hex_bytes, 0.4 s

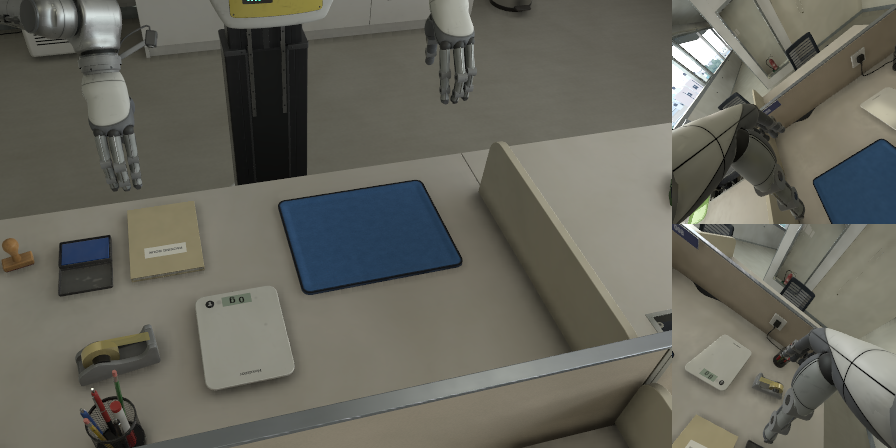R -325 732 847, 0 100 0, 25 0 -97, 104, tips 9 -9 133, 25 112 135, 7 112 135, -11 112 131. L 207 654 1006, 0 100 0, -25 0 97, 104, tips 9 9 133, 25 -112 135, 6 -112 135, -11 -112 131. Camera 1101, 3 72 69, 100 -4 0

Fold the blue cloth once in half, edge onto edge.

AA3686A508028068664758278A88027FE74C7F67FF7417FF80174C8007AF913AF380080080047681B7547F67FE8B57F67FF8BE7FF8018B4800
